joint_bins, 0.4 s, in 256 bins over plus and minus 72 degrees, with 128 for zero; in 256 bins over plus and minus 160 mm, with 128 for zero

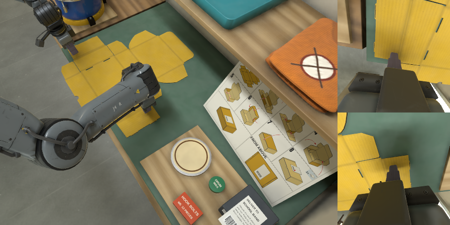R joints 24 24 -41 68 -56 -53 87, 465 -205 831, 9 0 -100, 0 -100 0, 0. L joints 5 35 -39 92 -48 -57 88, 359 219 831, 15 0 -99, 0 -100 0, 0. Torso joints 621. Base. Camera 264 -652 1638, 28 41 -87, 83 -56 -1

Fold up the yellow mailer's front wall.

127 119 120 134 137 118 133 0 109 149 110 161 186 134 111 0 129 128 128 128
